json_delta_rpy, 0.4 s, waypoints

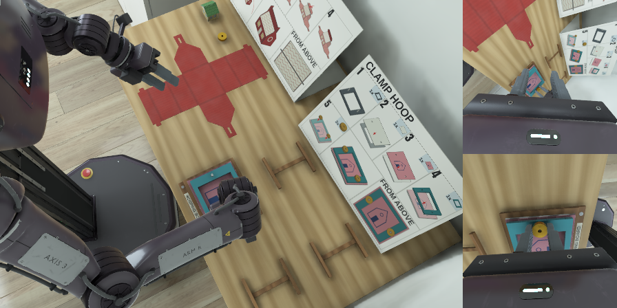R 448 -192 44, 0 0 -100, -95 -32 0, 25. L 330 102 248, 63 -19 -76, 72 -23 65, 39. Base. Camera 381 -424 1134, 8 34 -94, 99 -16 2

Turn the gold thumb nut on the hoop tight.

{"right": {"position": {"x": -0.1, "y": 0.2, "z": 0.3}, "rotation": {"roll": -0.1, "pitch": 0.0, "yaw": -51.9}, "grip": 0.00}, "left": {"position": {"x": 0.0, "y": -0.1, "z": 0.0}}}
